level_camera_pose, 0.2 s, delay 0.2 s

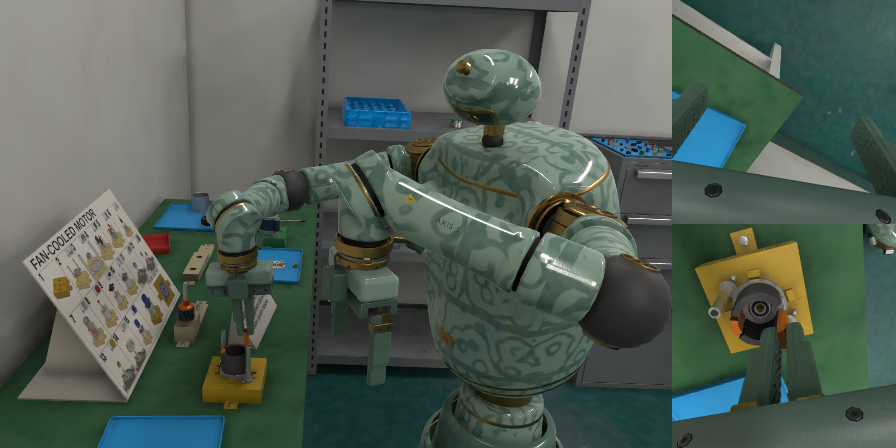R -137 546 965, 9 100 0, 100 -9 1, 7. L 45 402 669, 0 100 0, 35 0 -94, 110. Base. Camera 672, 2 33 94, 100 -5 0
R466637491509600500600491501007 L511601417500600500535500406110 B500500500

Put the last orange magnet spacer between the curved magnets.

R465644491510600499600490501004
